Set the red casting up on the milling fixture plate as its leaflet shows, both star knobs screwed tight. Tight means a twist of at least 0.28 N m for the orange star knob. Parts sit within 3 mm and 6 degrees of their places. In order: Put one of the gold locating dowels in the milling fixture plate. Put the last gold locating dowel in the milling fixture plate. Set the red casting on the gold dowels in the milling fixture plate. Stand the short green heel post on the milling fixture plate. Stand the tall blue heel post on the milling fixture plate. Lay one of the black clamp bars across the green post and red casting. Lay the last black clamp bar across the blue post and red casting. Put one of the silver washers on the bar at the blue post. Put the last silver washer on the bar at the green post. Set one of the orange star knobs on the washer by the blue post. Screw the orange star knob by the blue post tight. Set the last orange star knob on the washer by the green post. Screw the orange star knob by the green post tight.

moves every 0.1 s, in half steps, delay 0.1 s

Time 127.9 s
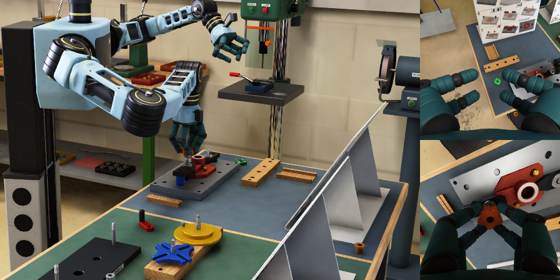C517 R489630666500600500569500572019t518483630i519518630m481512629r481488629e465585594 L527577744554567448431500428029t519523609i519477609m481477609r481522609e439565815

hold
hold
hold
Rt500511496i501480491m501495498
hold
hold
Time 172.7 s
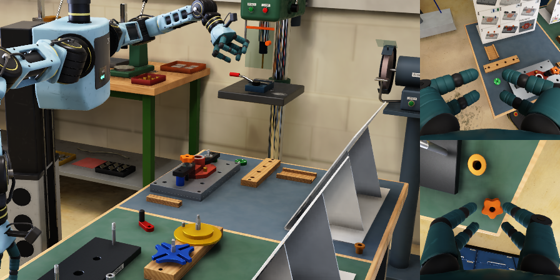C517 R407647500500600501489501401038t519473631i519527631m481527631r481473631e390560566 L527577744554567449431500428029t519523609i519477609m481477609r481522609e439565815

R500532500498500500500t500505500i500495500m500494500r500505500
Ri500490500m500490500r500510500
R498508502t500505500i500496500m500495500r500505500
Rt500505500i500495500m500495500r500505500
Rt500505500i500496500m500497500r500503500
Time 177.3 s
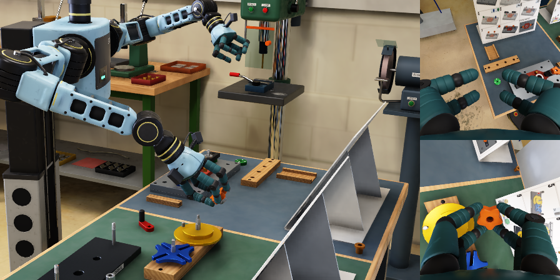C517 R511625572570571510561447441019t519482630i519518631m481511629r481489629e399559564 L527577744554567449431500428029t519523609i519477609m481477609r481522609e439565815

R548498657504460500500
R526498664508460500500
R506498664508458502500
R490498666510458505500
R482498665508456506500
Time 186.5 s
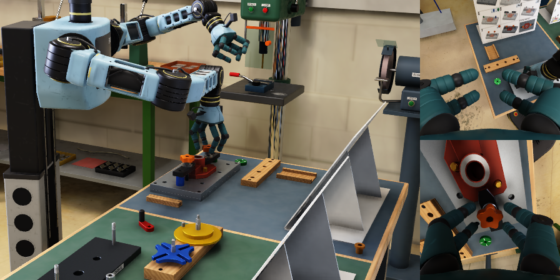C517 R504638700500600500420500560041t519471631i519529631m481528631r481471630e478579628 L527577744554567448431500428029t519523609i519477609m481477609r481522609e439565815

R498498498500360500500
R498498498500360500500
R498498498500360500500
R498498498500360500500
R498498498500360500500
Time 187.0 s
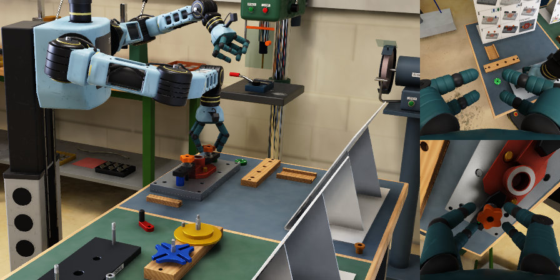C517 R505638700500600500405500468041t519471631i519529631m481528631r481471630e479576628 L527577744554567449431500428029t519523609i519477609m481477609r481522609e439565815

R498500498500360500500
R498498498502360500500
R498498498502360500500
R496498498500360500500
R496500498500360500500
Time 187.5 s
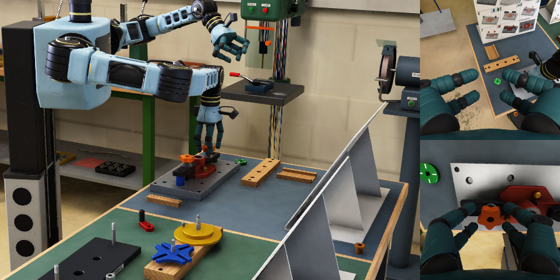C517 R505638700500600500471500404041t519471631i519529631m481528631r481471630e479574628 L527577744554567448431500428029t519523609i519477609m481477609r481522609e439565815

R498500498500360500500
R498498498500360500500
R498498498502360500500
R498498498502360500500
R498498498500360500500
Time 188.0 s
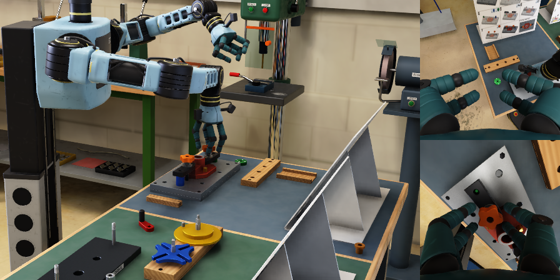C517 R505638700500600500562500421041t519471631i519529631m481528631r481471630e480572629 L527577744554567448431500428029t519523609i519477609m481477609r481522609e439565815

R498498498500360500500
R498498500500358500500t500505500i500495500m500495500r500505500
R498500500500356500500t500511500i500489500m500488500r500511500
R498500498500360500500t500511500i500489500
R498500498500396500500t500504500i500496500m500496500r500505500
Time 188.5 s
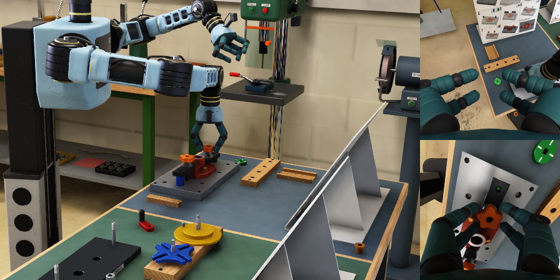C517 R505638700500600500600500507028t519478631i519523631m481522631r481477631e480571629 L527577744554567448431500428029t519523609i519477609m481477609r481522609e439565815

R498498498500446500500t500505498i500490497m500490497r500511497
R498498496500520500500t499518493i500472487m500472487r500529487
R498498496500580500500t499526488i500463478m500463478r500539478
R498498496500622500500t499525487i500463476m500464476r500539475
R498498496500642500500t499522487i500464475m500464475r500539474
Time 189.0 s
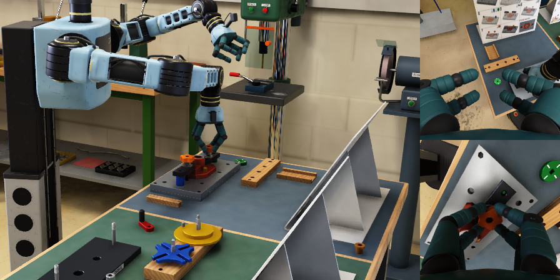C517 R505638701500600500599500517007t520489628i519513629m481513629r481483630e480570629 L528577744554567448431500428029t519523609i519477609m481477609r481522609e439565815

R494498496502648500500t499513493i500468479m500468478r500537477
R494496498502650498500t499508496i500472483m500472483r500532482
R494496498502650498500t499506497i500476486m500476486r500529485
R494496500500650500500t499505498i500478488m500479488r500526487
R494498500500650500500t498503499i500480490m500480490r500524489
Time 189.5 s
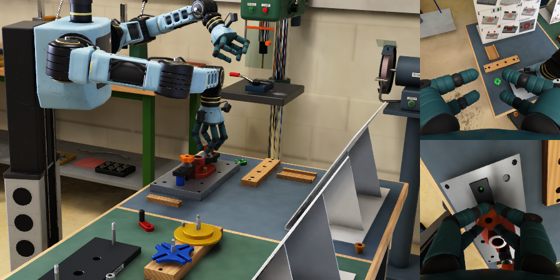C517 R505638700500600500568500427002t520494626i519512629m481512629r481483630e480572629 L528577744554567449431500428029t519523609i519477609m481477609r481522609e439565815

R494498502500648500500i500481491m500482491r500523490
R496498502500648498500t498502499i500482491m500483491r500522490
R496498502500648498500i500483491m500483491
R496498502500650498500t499501499i500484492m500484492r500521491
R498498502500650498500
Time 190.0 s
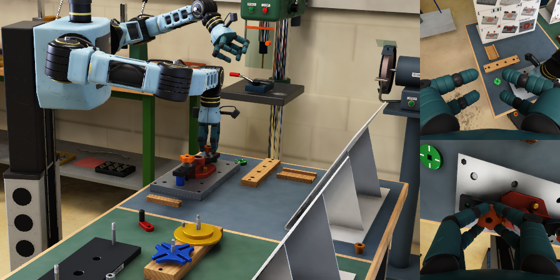C517 R505638700500600500475500403003t520493627i519513629m481513629r481483630e479573628 L527577744554567449431500428029t519523609i519477609m481477609r481522609e439565815

R498498502500650498500r500520491
R498498502500650500500
R500498502500650500500
R500498502500650500500t499502499i500482491m500483491r500522490
R502498502500650498500
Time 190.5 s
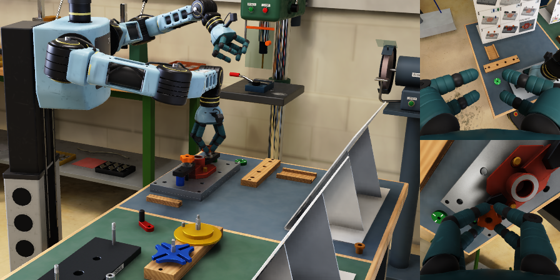C517 R504638700500600500405500470004t520493626i519513629m481513629r481483630e479575628 L527577744554567449431500428029t519523609i519477609m481477609r481522609e439565815

R502498500500650498500
R502498500500650500500
R502498500500650500500t498503499i500481491m500482491r500523490
R502498498500650500500
R502498498500642500500t499502500i500486494m500486494r500518493
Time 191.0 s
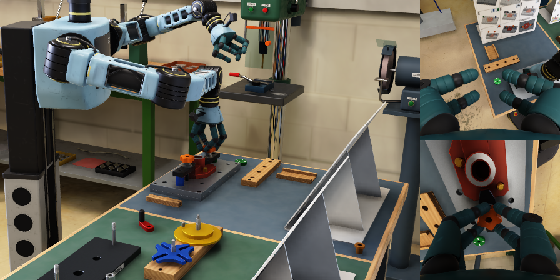C517 R504639700500600500423500564003t520493627i519513629m481512629r481483630e479578628 L527577744554567449431500428029t519523609i519477609m481477609r481522609e439565815

R502498496500606500500t500501500i500495498m500495498r500506498
R502498496t500499500i500501500m500501500r500499500
Rt500496500i500503500m500503500r500497500
R500498496500510500500t499494500i500504500m500505500r500495500
Rt499481503i500513501m500513501r500487500
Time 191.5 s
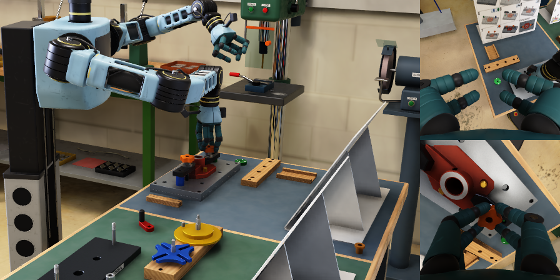C517 R504638701500600500469500595007t521492626i519516630m481515630r481481630e478580628 L527577744554567448431500428029t519523609i519477609m481477609r481522609e439565815

Rt498476504i500514501m500513501r500485500
Rt498474504i500510501m500510501r500485500
Rt498485502r500496501
Rt499499501r500503501
Rt500505500
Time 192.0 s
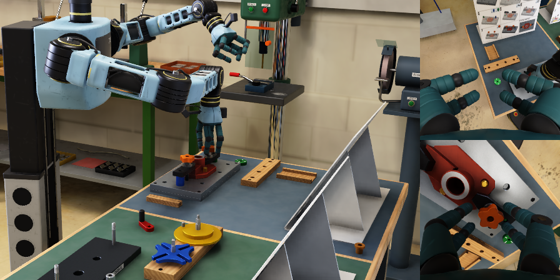C517 R505638700500600500470500595046t518465631i519528631m481528631r481466631e478579628 L528577744554567449431500428029t519523609i519477609m481477609r481522609e439565815

R496498500r500504500
hold
hold
R498498498500454500500
R498498498500408500500
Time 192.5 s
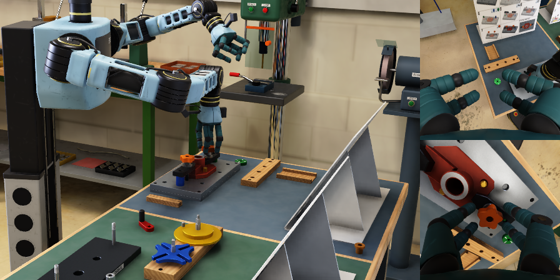C517 R504638700500600500470500595041t519471631i519528631m481528631r481471631e478579628 L527577744554567449431500428029t519523609i519477609m481477609r481522609e439565815

R496498498500368500500
R496498498500354500500
R498498498500350500500
R498500498500348500500
R498500498500348500500
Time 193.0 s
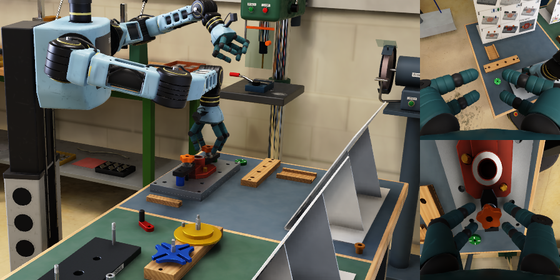C517 R504638700500600500407500538041t519471631i519528631m481528631r481471631e479577628 L527577744554567449431500428029t519523609i519477609m481477609r481522609e439565815

R498498498500348500500
R498498498500348500500
R498498498500348500500
R498498498500348500500
R498498498500348500500
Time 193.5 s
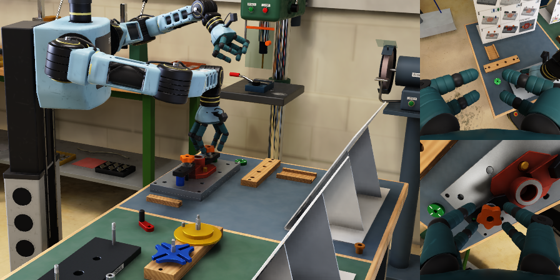C517 R504638700500600500421500439041t519471631i519528631m481528631r481471631e479575628 L527577744554567448431500428029t519523609i519477609m481477609r481522609e439565815

R496500498500348500500
R498500498500348500500
R498498498500348500500
R498498498502348500500
R498498498502348500500
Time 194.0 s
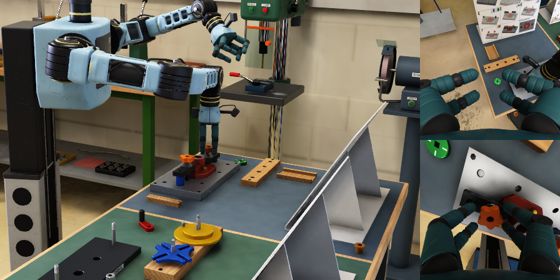C517 R504638700500600499512499401041t519471631i519528631m481528631r481471631e479573629 L527577744554567448431500428029t519523609i519477609m481477609r481522609e439565815

R496498498500348500500
R498498498500348500500
R498498500500348500500
R498500500500348500500
R498500498500348500500
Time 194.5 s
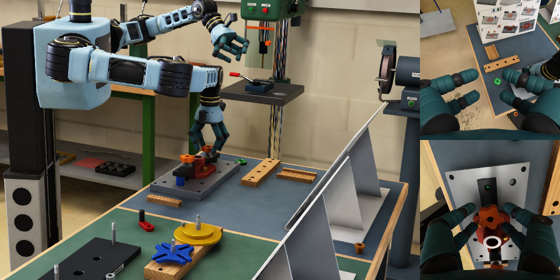C517 R504638700500600500592500460041t519471631i519528631m481528631r481471631e480571629 L527577744554567448431500428029t519523609i519477609m481477609r481522609e439565815

R498500498500348500500
R498498498500348500500t500505500i500495500m500495500r500506500
R498498498500348500500t500511500i500489500m500489500r500512500
R496498498500356500500t500511500i500489500m500489500r500512500
R496498498500394500500t500503500i500499500m500499500r500502499
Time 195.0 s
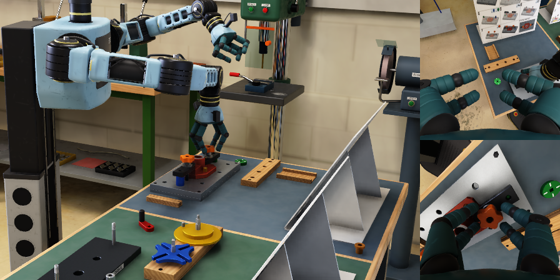C517 R504638701500600500581500559028t519478631i519522631m481522631r481477631e480570629 L527577744554567448431500428029t519523609i519477609m481477609r481522609e439565815

R498498498500448500500t500505498i500489496m500489496r500513495
R500500498500522500500t500516493i500474487m500474487r500528486
R500500498500584500500t500529484i500458472m500458472r500543472
R498498498500626500500t500524489i500466480m500472484r500529484
R498498498500644500500t499521491i500470484m500477488r500523488
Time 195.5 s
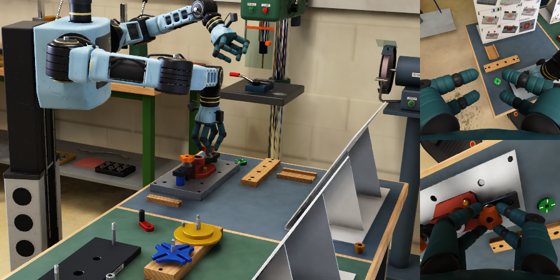C517 R504638701500600500575500566017t519483629i519516629m481512628r481489628e480570629 L527577744554567448431500428029t519523609i519477609m481477609r481522609e439565815

R496498498500650500500t499523489i500466480m500473484r500526485
R496498498500652500500t499525487i500463476m500469480r500530481
R496498498500652500500t499526486i500461473m500467478r500532479
R496498498500652500500
R494498498500652500500t498518490i500464475m500467477r500534476
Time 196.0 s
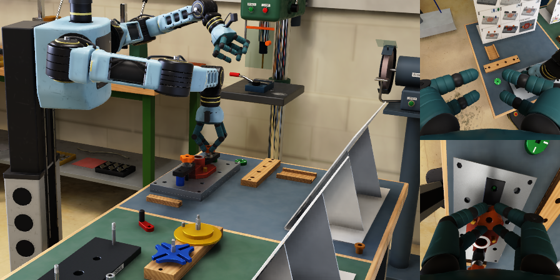C517 R505638700500600499596500470002t520494624i519513629m481511628r481488628e480571629 L528577744554567448431500428029t519523609i519477609m481477609r481522609e439565815

R492498500502652498500t498508496i500466477m500470479r500533477
R492498500500652498500t498506498i500469480m500472482r500531480
R492498502500652498500t498504499i500471482m500474484r500529483
R494498502500652500500t498503499i500473484m500476486r500526484
R494498504500652500500t499501500i500475486m500479488r500524487
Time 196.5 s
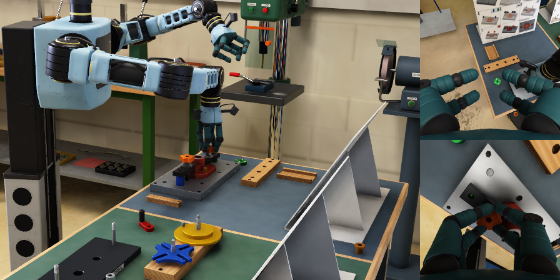C517 R505638700500600500523500403000t520497624i519513629m481511628r481488629e480572629 L527577744554567449431500428029t519523609i519477609m481477609r481522609e439565815

R494500504500652500500t499499501i500478489m500482490r500521489
R496500504500652498500t498497502i500480490m500484492r500519491
R496500504500652498500i500482491m500485493r500517492
R498500504500652500500t498496503i500483492m500487494r500516493
R498500504500652500500t498495503i500484493r500515493
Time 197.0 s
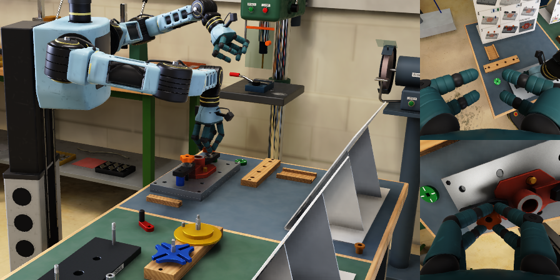C517 R504638700500600500428500431000t520497624i519514629m481511628r481487629e479574628 L527577744554567449431500428029t519523609i519477609m481477609r481522609e439565815

R500500504500652500500i500485493m500488495r500514494
R500500502500652500500t499494503i500486493m500489495r500513494
R502500502502652500500i500487494m500490496
R502500500502652500500t499493504m500491496r500512495
R502500500502652500500i500488495r500511495
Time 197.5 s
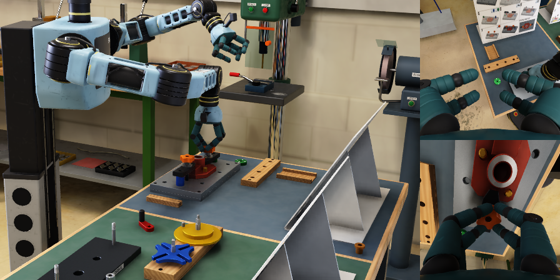C517 R504638700500600500404500527001t520497624i519514630m481511629r481487629e479576629 L527577744554567449431500428029t519523609i519477609m481477609r481522609e439565815

R502502498500652500500
R502502498500646500500t498493503i500489495m500492496
R502502496502608500500t498489504i500495498m500498499r500505498
Rt498482506i500506501m500509502r500494501
R500502494502526498500t499477507i500514502m500517503r500486502
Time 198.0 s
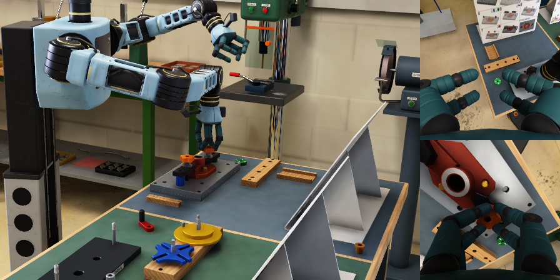C517 R504638701499600500464500593002t520495625i519513629m481511628r481486629e478578629 L527577744554567448431500428029t519523609i519477609m481477609r481522609e439565815

Rt499475506i500516501m500518502r500485501
Rt499473506i500512501m500512501r500484501
Rt498471505r500485501
Rt497470504i500502500r500485500
Rt497468504r500485501
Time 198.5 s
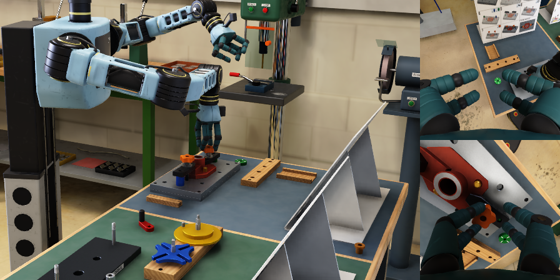C517 R503638703500600501470499595027t520485628i519528631m481528631r481477630e478579629 L527577745554567448431500428029t519523609i519477609m481477609r481522609e439565815

Rt496469503r500484501
Rt496469502r500483501
Rt499499500r500496500
R496498502498482500500t501515500r500506500
R496496506498442500500t502518500r500508500
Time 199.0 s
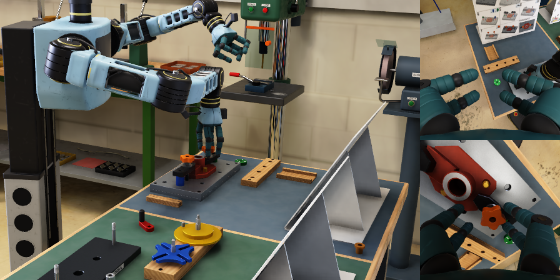C517 R505639699500600501471499596057t517455631i519528631m481529631r481463631e478579628 L528577743553567449431500428029t519523609i519477609m481477609r481522609e440565814

R496498502498402500500t501512499r500507500
R498498498500372500500
R498500494500360500500t500502500
R498500496500356500500t500501500
R498498498500356500500
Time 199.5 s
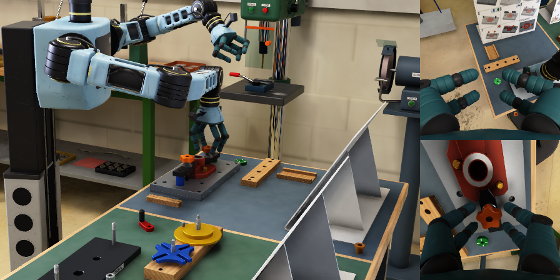C517 R504639700500600500416500554042t518471631i519529631m481529631r481471631e479577628 L527577744554567449431500428029t519523609i519477609m481477609r481522609e439565815

R498498500500356500500
R498498500500356500500
R498498498500356500500
R498498498500354500500
R498498498500354500500
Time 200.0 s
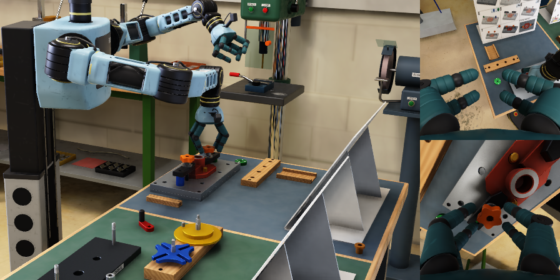C517 R504639701500600500409500459041t518471631i519529631m481529631r481471631e479575629 L527577744554567448431500428029t519523609i519477609m481477609r481522609e439565815

R496500498500354500500
R496500498500356500500
R496498498500356500500
R498498498500356500500
R498498498500356500500
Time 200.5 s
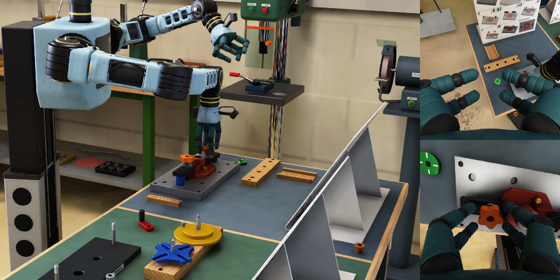C517 R504639700500600499484500401041t518471631i519529631m481529631r481471631e479573629 L527577744554567448431500428029t519523609i519477609m481477609r481522609e439565815

R498500498500356500500
R498500498500356500500
R498498498500354500500
R498498498500354500500
R498498498500354500500
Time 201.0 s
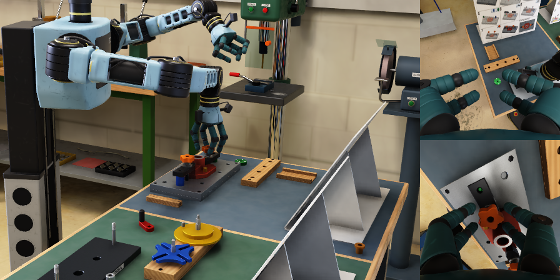C517 R504639700500600500574499433041t518471631i519529631m481529631r481471631e480571629 L527577744554567448431500428029t519523609i519477609m481477609r481522609e439565815

R498498498500356502500
R498498498500356502500
R498498498500354502500t500509500i500491500m500491500r500510500
R498500498500352500500t500512500i500488500m500488500r500512500
R498500498500368500500t500512500i500488500m500488500r500512500
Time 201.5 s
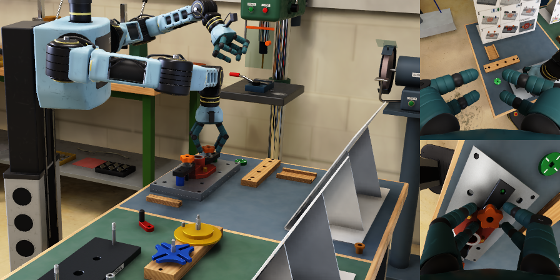C517 R504638700500600500597500525034t518475631i519525631m481525631r481475631e480570629 L527577744554567448431500428029t519523609i519477609m481477609r481522609e439565815

R498500498500408500500t500505499i500491498m500492498r500509498
R498500498500468500500t500516493i500476489m500476489r500526488
R500500498500540500500t500525487i500463477m500464478r500539476
R500498498500594500500t500525487i500463476m500464477r500539475
R498496496500628500500
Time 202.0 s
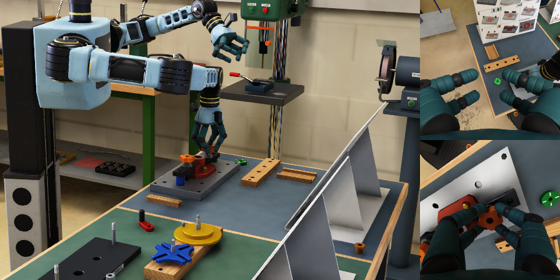C517 R504639701500600500582500557007t520491627i519513629m481513629r481484630e480570629 L527577744554567448431500428029t519523609i519477609m481477609r481522609e439565815

R494496496502642500500t499511494i500467478m500468479
R492496496502646498500t498507497i500472484m500475485r500528484
R492496498500646498500t498503499i500478488m500481489r500522488
R492496498500646500500t498500500i500482491m500485492r500518491
R492496500500646500500t498498501i500485493m500488494r500515493
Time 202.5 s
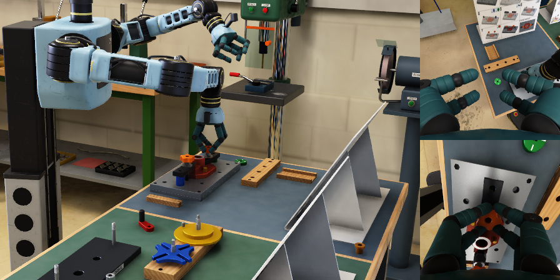C517 R505639700500600500594500467001t520495625i519513629m481511629r481487629e480571629 L528577744554567449431500428029t519523609i519477609m481477609r481522609e439565815

R492496500502648500500t498497501i500487494m500490495r500513494
R492496502500648500500t498497502i500489495m500491496r500512495
R492498502500648500500t498496502m500492496r500511495
R492498504500646500500i500490496m500492497r500511496
R494498504500646500500r500510496
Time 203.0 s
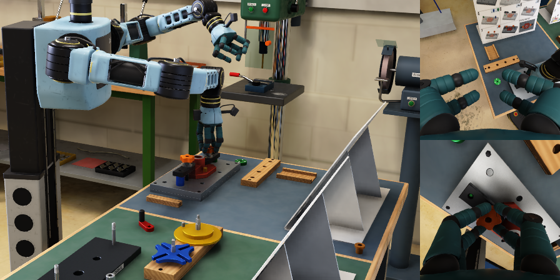C517 R505639700500600500524500403002t521495626i519513629m481511629r481487629e480572629 L527577744554567449431500428029t519523609i519477609m481477609r481522609e439565815

R494498504500646500500m500493497
R496498504500646500500t498495502i500491496
R496498504500646500500r500509496
R498498504500648498500m500494497
R500498504500648498500
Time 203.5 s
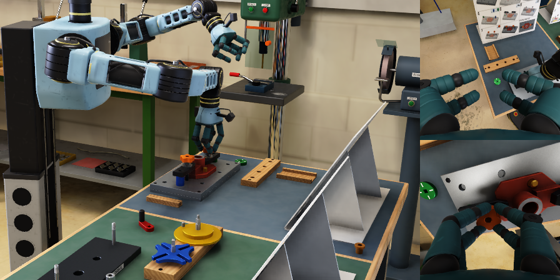C517 R504639700500600500432500426003t521494626i519513629m481512629r481487629e479574628 L527577744554567449431500428029t519523609i519477609m481477609r481522609e439565815

R500498504500648500500i500492497
R500498504500646500500
R502498502500646500500
R502498502500646500500i500491496m500493497
R502498500502648500500
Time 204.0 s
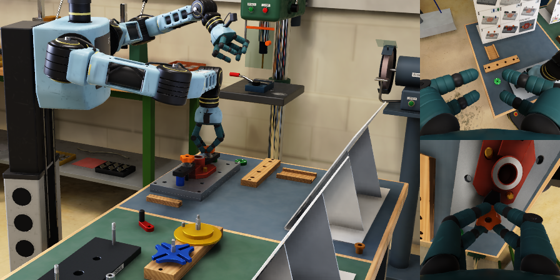C517 R504639700500600499401500516003t521494626i519514630m481512629r481487629e479576629 L527577744554567449431500428029t519523609i519477609m481477609r481522609e439565815

R502498500502648498500
R502498498500648500500
R502498496500630500500t499495503i500492497m500494498
R502498496500590500500t499489504i500500499m500502500r500501499
R500498494500550500500t499482505i500510501m500512502r500490501
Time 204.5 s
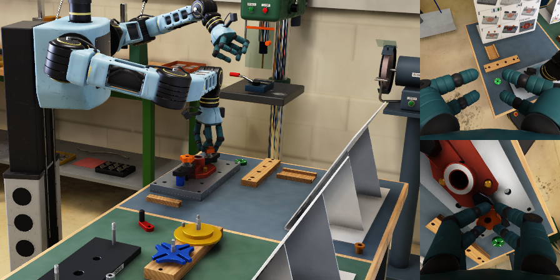C517 R504639701500600500456500590003t521494626i519513629m481511629r481486630e478578629 L527577744554567448431500428029t519523609i519477609m481477609r481522609e439565815

R500498494t499478505i500515502m500517503r500486502
Rt499477504i500515502m500515502r500484501
Rt498476504i500509501r500484501
Rt498475503r500484501
Rt497475503r500484501
